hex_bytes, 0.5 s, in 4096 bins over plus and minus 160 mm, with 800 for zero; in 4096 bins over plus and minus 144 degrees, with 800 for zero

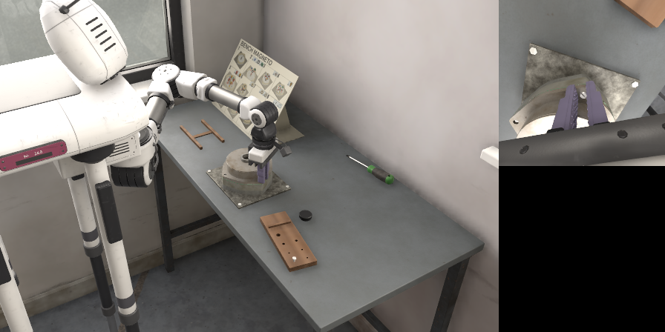R 39 994 1360, 0 100 1, -46 0 -89, 13. Base. Camera 1065, 0 57 82, 100 0 0

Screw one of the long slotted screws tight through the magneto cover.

7FE8158017FF7FE8B6FF7800800800
